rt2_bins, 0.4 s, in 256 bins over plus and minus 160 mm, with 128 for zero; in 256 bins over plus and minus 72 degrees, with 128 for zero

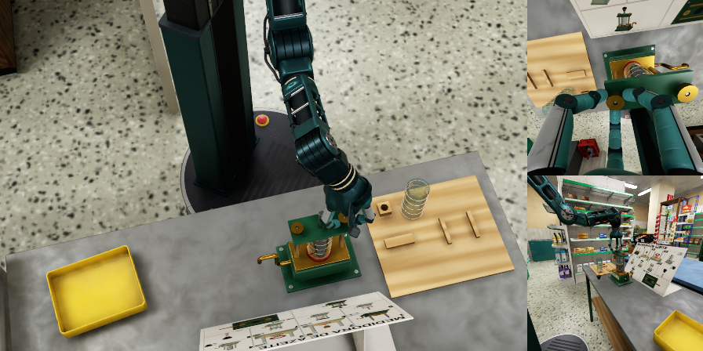R 413 -375 222, 0 0 -100, -100 0 0, 27, tips 0 -22 152, 19 11 153, -19 11 153. Base. Camera 599 -1050 1668, -23 42 -88, 90 42 -4

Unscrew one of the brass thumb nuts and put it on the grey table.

0 128 128 128 128 128 130 243 128 137 124 116 121 122 141 121 122 128 128 128
